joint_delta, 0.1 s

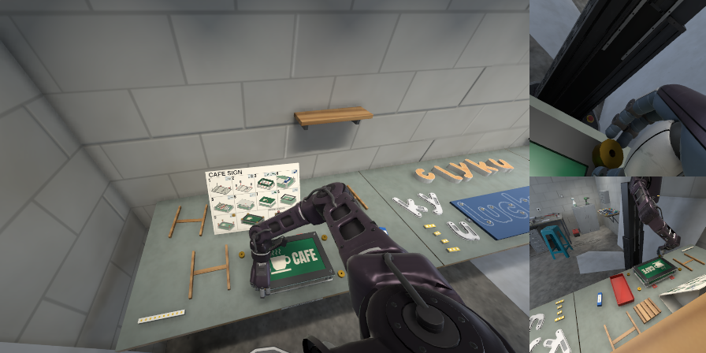R joints 63 37 -116 82 -67 59 60, 324 -147 896, -1 0 -100, -88 48 0, 27, tips 13 19 104, 20 59 105, 5 59 105, -8 34 55, -18 32 50. Torso joints 879. Base. Head -28 42. Camera 126 -41 1607, 66 -34 -67, -47 -89 0

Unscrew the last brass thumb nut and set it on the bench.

R471583526563524348661499t499502500i500498500m500498500r500500500l500500500 B500500500
